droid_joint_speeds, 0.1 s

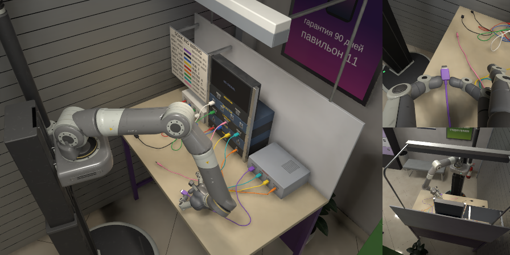R joints 25 74 -13 85 -112 -91 111, 448 -116 46, -27 74 -61, 88 45 16, 12, tips 0 -20 158, 30 101 173, 0 16 161, -30 106 171. Torso joints 954. Camera 146 -994 1338, 25 68 -69, 94 -35 0

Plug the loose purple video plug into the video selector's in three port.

[0.29, 0.30, 0.30, -0.55, 0.15, -0.96, 0.81, 1.00, 0.000, 0.013, -0.007, 0.000, 0.000, 0.000, 0.000, -0.009, 0.000, 0.000, -0.014, 0.005, 0.000]
